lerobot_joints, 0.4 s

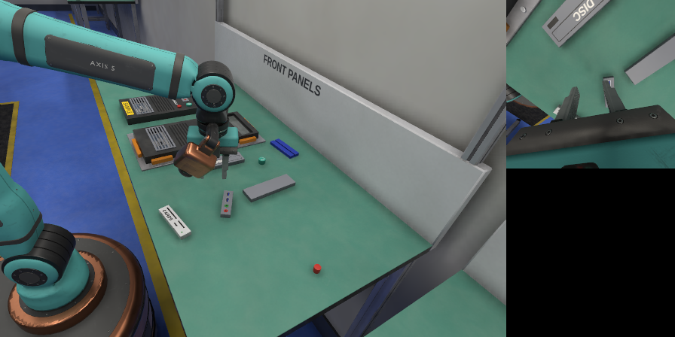R joints 30 -11 115 1 76 93, 477 -233 68, 0 1 -100, 84 -54 -1, 44. Camera 183 -726 525, 52 60 -61, 80 -60 8
{"j1.pos": 29.6, "j2.pos": -10.8, "j3.pos": 114.9, "j4.pos": 0.9, "j5.pos": 76.0, "j6.pos": 93.1, "grip.pos": 40}

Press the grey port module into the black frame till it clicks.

{"j1.pos": 34.8, "j2.pos": -7.1, "j3.pos": 113.6, "j4.pos": 0.2, "j5.pos": 73.1, "j6.pos": 93.3, "grip.pos": 40}
